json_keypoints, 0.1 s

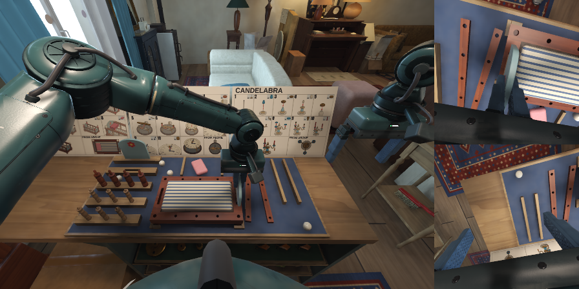R 401 -331 265, 0 -1 -100, 2 100 -1, 110. L 427 -66 128, 0 0 -100, 0 100 0, 7. Base. Head 0 41. Camera 113 0 557, 75 0 -66, 0 -100 0
{"right": {"points": [401.2, -330.2, 385.0, 399.5, -395.9, 265.4, 402.0, -265.9, 264.7]}, "left": {"points": [426.5, -65.1, 247.5, 426.7, -51.9, 127.5, 426.6, -79.2, 127.6]}, "base": [0.0, 0.0, 0.000], "head": [-0.001, 0.721]}

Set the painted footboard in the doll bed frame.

{"left": {"points": [425.7, -64.1, 247.4, 425.8, -54.4, 127.4, 425.7, -74.9, 127.5]}, "base": [-0.3, 0.1, 0.000], "head": [-0.003, 0.719]}
